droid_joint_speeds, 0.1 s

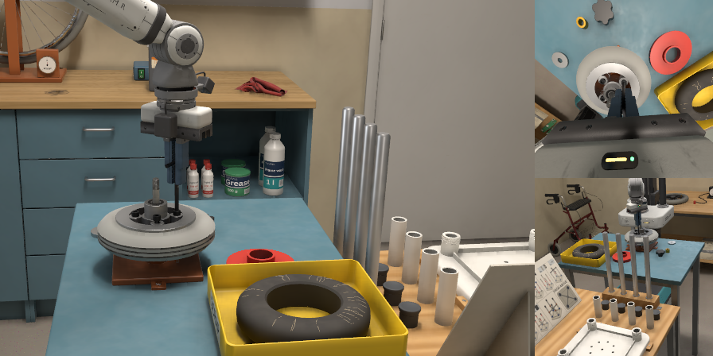R joints -24 30 91 0 59 148, 582 236 164, 0 0 -100, 83 -55 0, 5. Torso joints 489. Base. Camera 511 -932 534, 18 94 -30, 98 -18 4

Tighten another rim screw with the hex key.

[-0.01, 0.00, 0.00, 0.00, 0.02, 0.59, 1.00, 0.000, 0.000, 0.000, 0.00]
